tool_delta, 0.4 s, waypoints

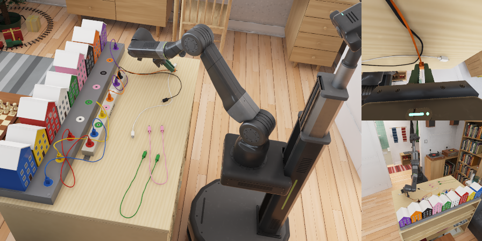R 33 1058 1446, 67 75 3, -3 -1 100, 12. Base. Camera 1962, 5 70 71, 100 -7 0

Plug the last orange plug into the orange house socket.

R471513430454517521488 B500500500
